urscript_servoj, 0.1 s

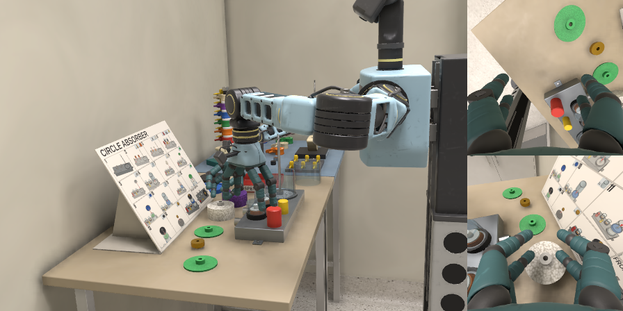R joints 62 35 -79 95 -89 32 -119, 521 54 81, 24 81 -54, 96 -28 0, 34, tips 18 -25 131, 19 25 131, -19 25 131, -19 -25 131. L joints 125 81 -120 130 -83 90 16, 362 300 150, 0 -1 -100, 86 -52 0, 105, tips 19 60 131, 19 -61 131, -19 -60 131, -19 60 131. Torso joints 700. Base. Camera 69 1327 506, 29 -93 -23, -96 -29 -5
servoj([1.0884, 0.6063, -1.3817, 1.6523, -1.5494, 0.5639, -2.0832]) # right
rq_move(178) # right
set_thumb([0.018, -0.025, 0.131]) # right
set_index([0.019, 0.025, 0.131]) # right
set_middle([-0.019, 0.025, 0.131]) # right
set_ring([-0.019, -0.025, 0.131]) # right
servoj([2.1846, 1.4223, -2.0918, 2.2665, -1.4468, 1.5775, 0.2768]) # left
rq_move(16) # left
set_thumb([0.019, 0.060, 0.131]) # left
set_index([0.019, -0.061, 0.131]) # left
set_middle([-0.019, -0.060, 0.131]) # left
set_ring([-0.019, 0.060, 0.131]) # left
set_torso([0.700])
set_base([0.000, 0.000, 0.0000])

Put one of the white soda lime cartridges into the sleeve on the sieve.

servoj([1.0578, 0.5949, -1.3872, 1.6243, -1.5448, 0.5438, -2.1224]) # right
rq_move(177) # right
rq_move(17) # left
set_index([0.019, -0.060, 0.132]) # left
set_base([0.000, 0.000, -0.0001])
